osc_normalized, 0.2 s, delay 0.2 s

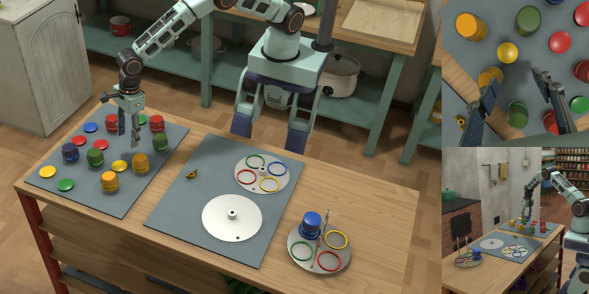R 594 -337 919, 12 -7 -99, -41 -91 1, 67. Base. Camera 1588 411 1999, -68 -28 -68, -41 91 3

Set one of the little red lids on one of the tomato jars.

[-0.022, -0.298, -0.023, -0.010, -0.013, -0.092, 0.03, 0.000, 0.000, 0.000]
